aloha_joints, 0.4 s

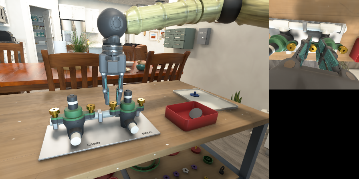R joints 105 7 76 94 104 78 108, 661 214 917, 0 0 -100, -42 -91 0, 24. Torso joints 567. Camera 221 424 1105, 79 -53 -31, -55 -83 4
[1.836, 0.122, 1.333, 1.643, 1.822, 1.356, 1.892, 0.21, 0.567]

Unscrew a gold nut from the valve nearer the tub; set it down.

[1.793, 0.115, 1.384, 1.628, 1.782, 1.402, 1.231, 0.14, 0.566]
